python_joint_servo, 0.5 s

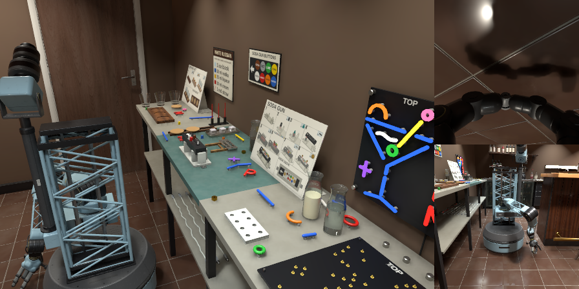R joints -26 89 32 123 -155 58 41, 290 423 46, 27 30 -92, -78 63 -3, 7, tips 0 -18 158, 30 110 169, 0 13 160, -30 101 174. Torso joints 43. Base. Camera -1593 -39 1554, 85 -37 -37, -40 -92 0
arm.servo_j([-0.459, 1.559, 0.551, 2.146, -2.707, 1.021, 0.713])
arm.gripper.move(0.007)
arm.move_thumb(0.000, -0.018, 0.158)
arm.move_index(0.030, 0.110, 0.169)
arm.move_middle(0.000, 0.013, 0.160)
arm.move_ring(-0.030, 0.101, 0.174)
torso.move(0.043)
base.move(0.000, 0.000, 0.000)

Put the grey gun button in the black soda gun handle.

arm.servo_j([-0.466, 1.524, 0.538, 2.150, -2.644, 1.009, 0.687])
arm.gripper.move(0.000)
arm.move_thumb(0.000, -0.016, 0.157)
arm.move_index(0.030, 0.109, 0.169)
arm.move_middle(0.000, 0.010, 0.159)
arm.move_ring(-0.030, 0.110, 0.168)
